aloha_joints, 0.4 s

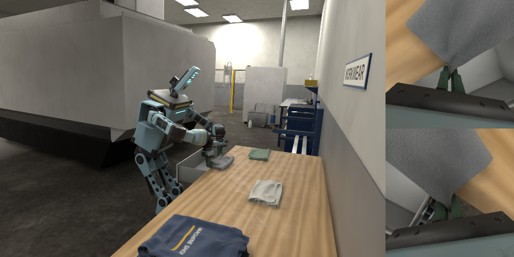R joints 100 35 -101 109 71 -72 33, 443 -123 820, 6 6 -100, 71 -71 0, 9. L joints 70 34 -63 109 55 -95 18, 450 139 820, 7 -6 -100, -71 -70 0, 8. Torso joints 440. Base. Camera 999 -1741 1449, -38 90 -20, 92 39 2
[1.223, 0.587, -1.097, 1.895, 0.967, -1.665, 0.312, 0.08, 1.752, 0.609, -1.762, 1.900, 1.248, -1.262, 0.568, 0.08, 0.440, 0.000, 0.000, 0.000]

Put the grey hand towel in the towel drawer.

[1.207, 0.619, -1.120, 1.970, 0.959, -1.674, 0.368, 0.06, 1.742, 0.633, -1.773, 1.981, 1.214, -1.282, 0.630, 0.04, 0.441, 0.000, 0.000, 0.000]
